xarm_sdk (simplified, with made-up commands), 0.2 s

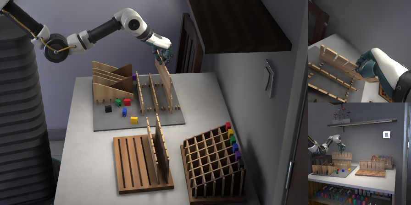R 626 -317 194, 8 0 -100, 99 -13 8, 0, tips 15 40 124, 23 54 125, 6 54 126, -10 42 56, -22 42 51. Base. Camera 76 -1947 1067, 26 81 -53, 95 -31 -1
arm.set_servo_cartesian([626.5, -317.3, 193.6, 175.6, -0.4, 82.8])
arm.set_gripper_position(0)
arm.move_thumb(15.2, 39.7, 124.3)
arm.move_index(23.1, 54.0, 125.2)
arm.move_middle(6.3, 54.3, 125.6)
arm.move_ring(-9.9, 42.4, 56.0)
arm.move_little(-21.8, 42.0, 51.1)
base.move(0.0, 0.0, 0.0)

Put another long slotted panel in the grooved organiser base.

arm.set_servo_cartesian([628.3, -346.1, 216.9, 173.9, -1.0, 90.4])
arm.move_thumb(17.1, 57.4, 117.7)
arm.move_index(21.5, 46.5, 122.6)
arm.move_middle(5.5, 44.8, 120.7)
arm.move_ring(-10.4, 41.9, 56.6)
arm.move_little(-21.1, 41.2, 51.7)
